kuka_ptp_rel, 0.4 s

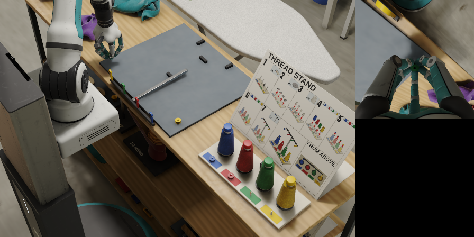R joints -46 37 112 0 31 -28, 398 353 899, 1 0 -100, 27 96 0, 16, tips 0 -16 146, 15 -5 146, 9 13 146, -9 13 146, -15 -5 146. Torso joints 751. Base. Camera -344 -1069 2259, 41 54 -74, 80 -60 0

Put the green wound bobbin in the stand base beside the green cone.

PTP_REL {A1 7.75, A2 -10.14, A3 12.73, A4 0.00, A5 -2.58, A6 -7.75}
GRIP(0.9)
SET_index({index_x -1.1, index_y 1.3, index_z -0.5})
